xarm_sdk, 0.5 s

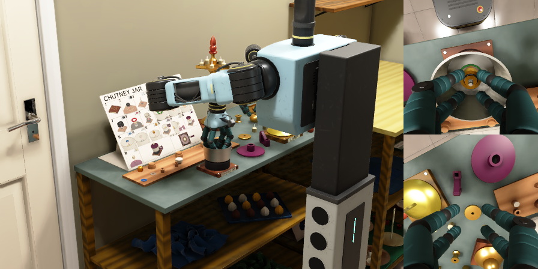R 453 -279 130, 0 0 -100, 38 92 0, 30, tips 18 -23 131, 19 23 131, -19 23 131, -19 -23 131. L 384 1 83, 0 0 -100, 19 98 0, 16, tips 18 16 131, 19 -16 131, -19 -16 131, -19 16 131. Base. Camera -919 1446 887, 64 -67 -36, -73 -69 -1
right.set_servo_cartesian([453.3, -279.1, 129.5, 180.0, 0.0, 157.5])
right.set_gripper_position(226)
right.move_thumb(18.2, -22.8, 131.2)
right.move_index(18.6, 23.1, 130.9)
right.move_middle(-18.6, 23.1, 131.3)
right.move_ring(-18.6, -23.0, 131.3)
left.set_servo_cartesian([383.7, 1.4, 83.1, 179.9, 0.1, 169.0])
left.set_gripper_position(121)
left.move_thumb(18.4, 15.9, 130.8)
left.move_index(18.6, -16.2, 130.7)
left.move_middle(-18.6, -16.3, 130.9)
left.move_ring(-18.6, 16.3, 131.1)
base.move(0.0, 0.0, 0.0)

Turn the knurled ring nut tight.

right.set_servo_cartesian([453.5, -279.2, 129.4, 179.9, 0.0, 157.5])
right.set_gripper_position(224)
right.move_index(18.6, 23.4, 130.8)
right.move_middle(-18.6, 23.5, 131.2)
right.move_ring(-18.6, -22.4, 130.9)
left.set_servo_cartesian([384.0, 1.1, 75.3, 179.9, 0.1, 168.9])
left.set_gripper_position(61)
left.move_thumb(18.4, 11.9, 130.8)
left.move_index(18.6, -12.2, 130.7)
left.move_middle(-18.6, -11.3, 130.9)
left.move_ring(-18.6, 11.3, 131.1)
